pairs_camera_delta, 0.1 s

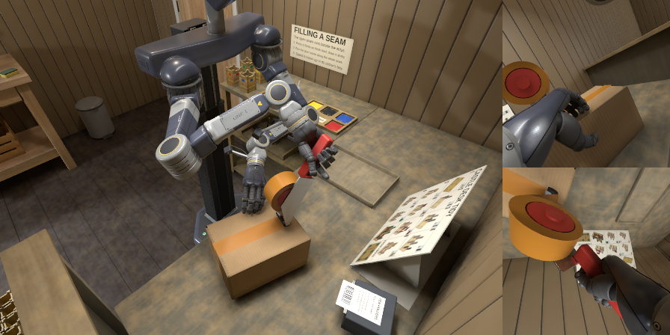R 191 13 708, 39 72 -57, 48 37 79, 0, tips 43 71 89, 22 54 124, 6 28 79, -9 28 78, -19 29 76. L -18 129 927, -16 98 12, -6 -13 99, 49, tips 15 -15 125, 21 -78 125, 4 -80 126, -12 -78 121, -27 -81 109. Base. Camera 862, -3 -74 -67

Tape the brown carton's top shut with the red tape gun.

R: position x=+17 y=+1 z=+10 rotation rx=-1.2 ry=-2.2 rz=+1.6 thumb thumb_x=-2 thumb_y=+15 thumb_z=-20 index index_x=+0 index_y=-1 index_z=+0 middle middle_x=+0 middle_y=-1 middle_z=-5 ring ring_x=+0 ring_y=-1 ring_z=-6 little little_x=+2 little_y=-1 little_z=-7 | L: position x=+0 y=+9 z=+8 rotation rx=+2.3 ry=-0.7 rz=+0.3 grip=-15 index index_x=+0 index_y=+0 index_z=+0 middle middle_x=+0 middle_y=+10 middle_z=-1 ring ring_x=+0 ring_y=+3 ring_z=+0 little little_x=+0 little_y=+0 little_z=+0 | base forward=+0 left=+0 turn_left=+0.0
